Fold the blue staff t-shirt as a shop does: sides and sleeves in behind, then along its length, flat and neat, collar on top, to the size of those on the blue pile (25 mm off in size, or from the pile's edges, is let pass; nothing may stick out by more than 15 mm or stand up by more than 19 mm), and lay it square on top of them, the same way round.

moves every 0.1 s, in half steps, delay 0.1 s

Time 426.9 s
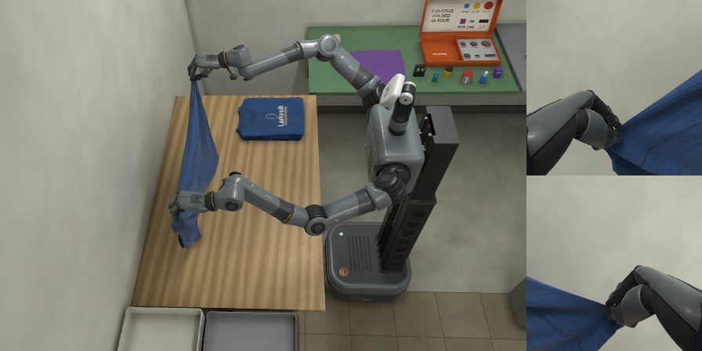C556 R412808580438579500421438500000t515537624i524551625m506550626r487547621e548798604 L410827434439580499580561500000t516462625i524446625m506447627r487452621e529856439

R497454498500500504500 L495468501500498504500
R498456499500500504500 L497472501500498504500
R498458499501500505500 L497474501500500504500
R499462497501500505500 L497478501
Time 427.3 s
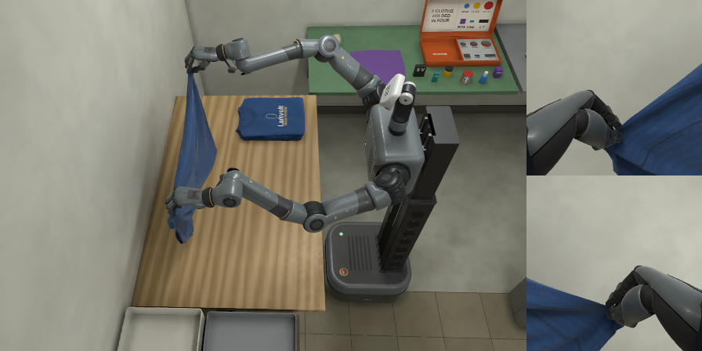C556 R411798580436576500424436500000t515537624i524551625m506550626r487547621e547796601 L408820434437578499578563501000t516462625i524446625m506447627r487452621e528851440

R498468499500500504500 L500480500501500503500
R500480500 L500488500501500503500
hold
hold
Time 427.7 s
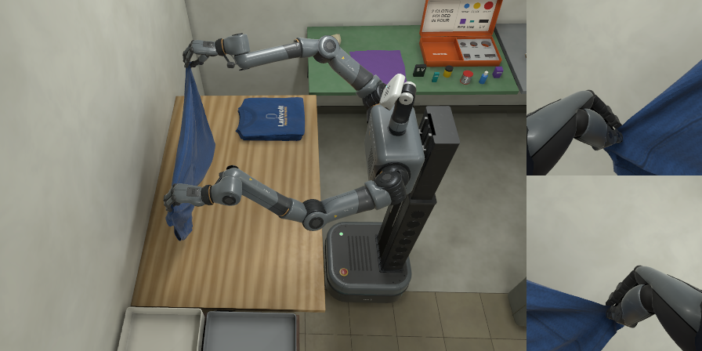C556 R410792580433575500425433500000t515537624i524551625m506550626r487547621e547795599 L408816434436577499577564500000t516462625i524446625m506447627r487452621e527849440

L503498499
hold
hold
hold
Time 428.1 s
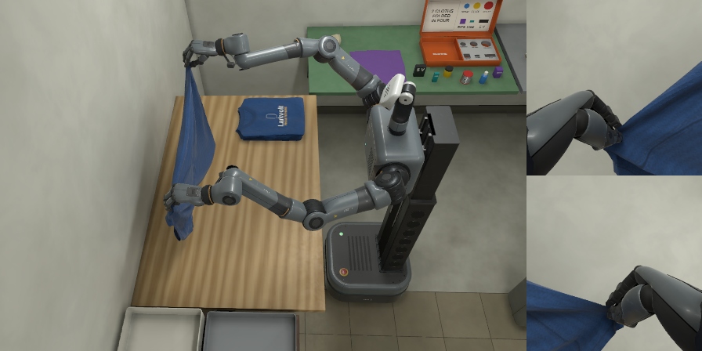C556 R410792580433575500425433500000t515537624i524551625m506550626r487547621e547795599 L408816434436576499576564500000t516462625i524446625m506447627r487452621e527849440

hold
hold
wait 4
R492504502 L488500500
R482510503501500503500 L475500499501500503500
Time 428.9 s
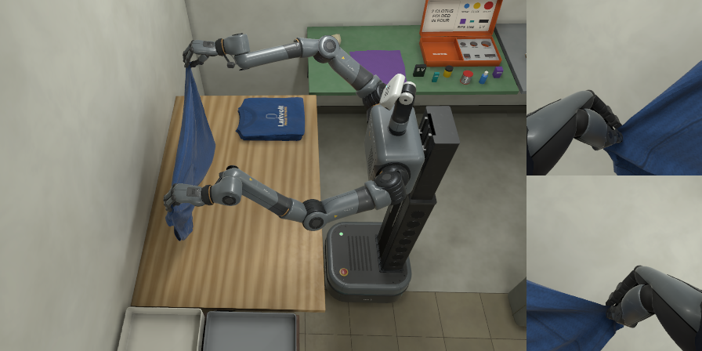C556 R410792580433575500425433500000t515537624i524551625m506550626r487547621e547795599 L408816434436576499576564500000t516462625i524446625m506447627r487452621e527849440

R475516503500500504500 L469500500500500504500
R474516505500500504500 L469500500500500504500
R475518503500500504500e484514484 L472498500499500506500
R477518503500500507500e485516486 L473498498500500507500
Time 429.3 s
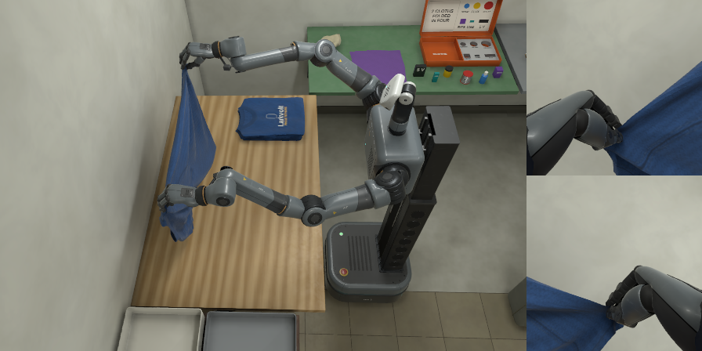C556 R405795580432573500427432500000t515537624i524551625m506550626r487547621e543798596 L402816434434575499575566500000t516462625i524446625m506447627r487452621e526844442

R482520503500500507500 L475500499501500505500
R482524503500500507500 L477500500500500507500
R481526505499500506500 L478500501500500507500
R483528506499500506500 L483502501500500507500
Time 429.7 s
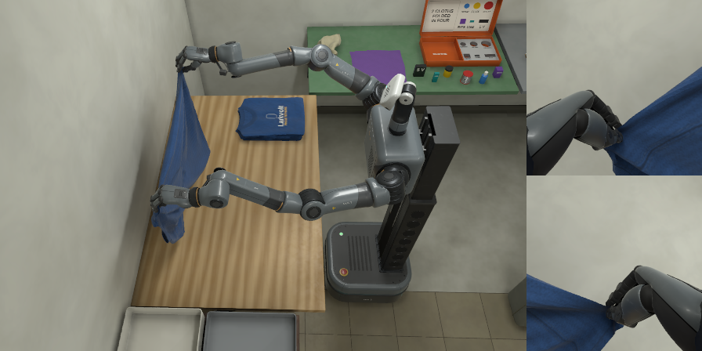C556 R401799581428570500430428499000t515537624i524551625m506550626r487547621e540802594 L396816434431572500572569500000t516462625i524446625m506447627r487452621e525838445

R486528503500500507500 L488500500500500507500
R492530502500500507500 L491502499499498506500
R495532501499500509500 L494502499500498507500
R496534502500500507500 L497502501500500507500
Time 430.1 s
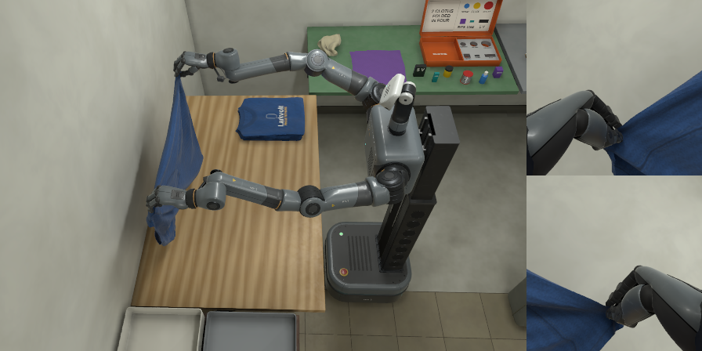C556 R397806581425567500433425500000t515537624i524551625m506550625r487547621e537810596 L393817434427569499569573500000t516462625i524446625m506447627r487452621e525836447

R500538504 L503506499
R505538503499500497500 L508510498499500497500
R516540500500500493500 L522522499501500491500
R524540498499500490500 L537532501500500488500
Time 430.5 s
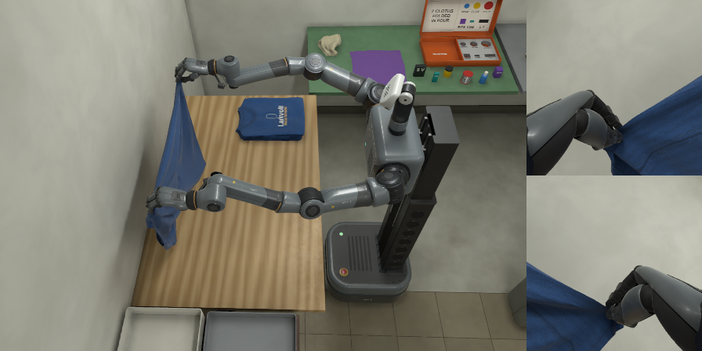C556 R397815582424565500435424500000t515537624i524551625m506550625r487547621e536817600 L393819434426567499567574500000t516462625i524446625m506447627r487452621e525839446

R532544501500500488500e524486533 L551548500500500488500
R539548500501500487500e527484537 L559554498500500488500
R544550501501500487500 L566562500500502488500
R547550500500500488500 L570562500500502488500
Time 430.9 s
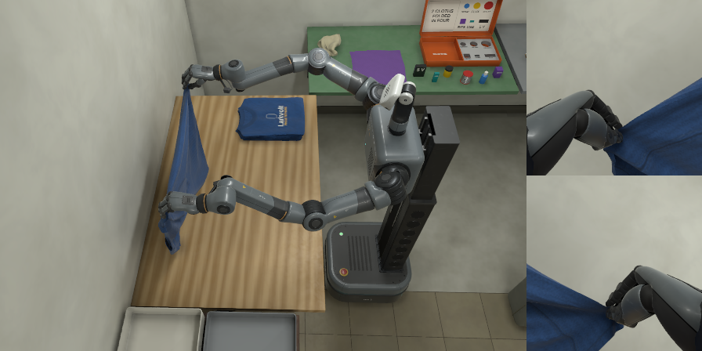C556 R404825582430571500429430500000t515537624i524551625m506550625r487547621e541816607 L403828434432573499573568501000t516462625i524446625m506447627r487452621e529855441

R548550501500500488500 L570564500499500486500
R547548500501500487500 L566560502499500486500
R544546501501500487500 L560556501500500488500
R542544500500498488500 L552550499500500488500
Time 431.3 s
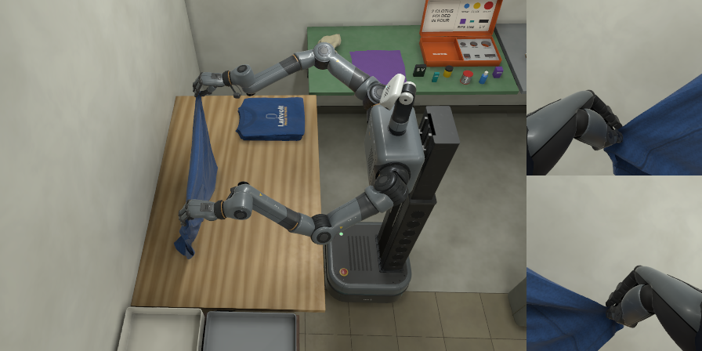C556 R414836582436577500423436500000t515537624i524551625m506550625r487547621e547816615 L417842434439579499579561500000t516462625i524446625m506448627r487452621e537872436

R539544500499498490500e523496521 L547546500501500491500
R538544499498500492500 L544542501500500493500
R538540499500500493500 L541538501500502493500
R538538499500500493500 L539534500501502494500
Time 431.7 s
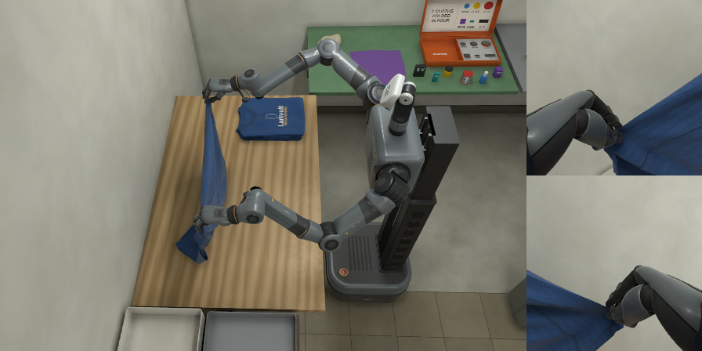C556 R423846582442582500418442500000t515537624i524551625m506550626r487547621e553816620 L428852434444583499583556501000t516462625i524446625m506448627r487452621e544882434

R537536501500500493500 L538534499501500494500
R537534501501500494500 L536532498500500493500
R537534501501500494500 L533530499499500495500
R535532500500500493500 L532528501500500496500
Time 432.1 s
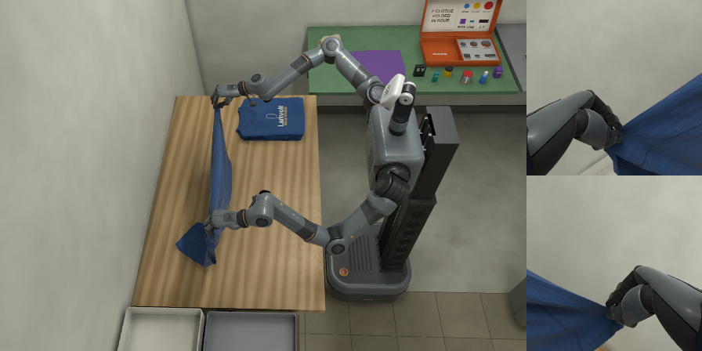C556 R431854582446584500416446500000t515537624i524551625m506550626r487547621e557817625 L437860434448585499585552500000t516462625i524446625m506448627r487452621e551888433

R532532501500500493500 L529526501500500496500
R531530500501500494500 L526524499500500496500
R529526501500500496500e515496509 L523524500500500496500
R528524500500500496500 L523520500500500496500
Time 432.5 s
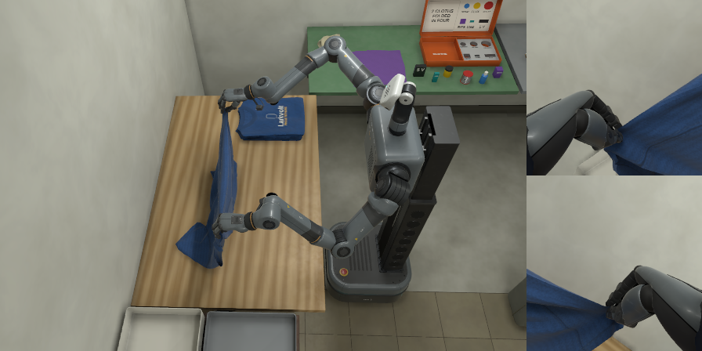C556 R438861582450587500413450500000t515537624i524551625m506550626r487547621e561818628 L443866434450587499587550501000t516462625i524446625m506448627r487452621e556893433

R525520501500500496500 L521516501
R523520500500500496500 L517514499499500497500
L510508499
hold
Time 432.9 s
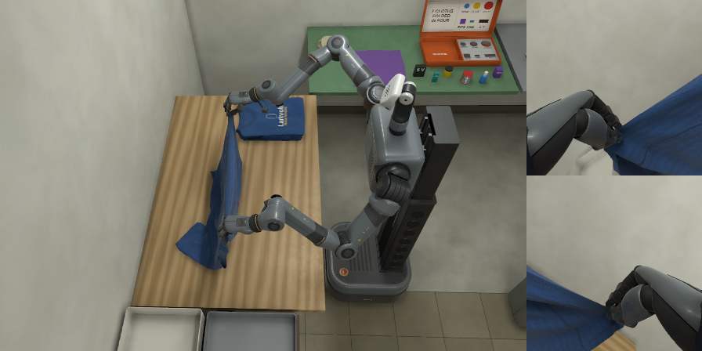C556 R444866582453588500412453500000t515537624i524551625m506550626r487547621e564818629 L447870434452588499588548501000t516462625i524446625m506448627r487452621e560895433

R500500500 L500500500
hold
hold
hold
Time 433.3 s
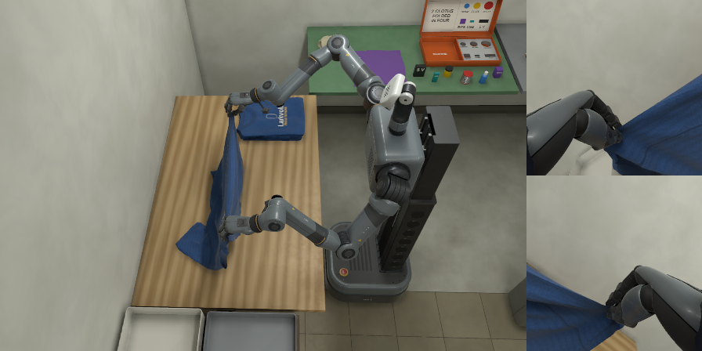C556 R444867582453588500412453500000t515537624i524551625m506550626r487547621e564818630 L448870434453588499588547501000t516462625i524446625m506448627r487452621e561895433

hold
hold
hold
hold
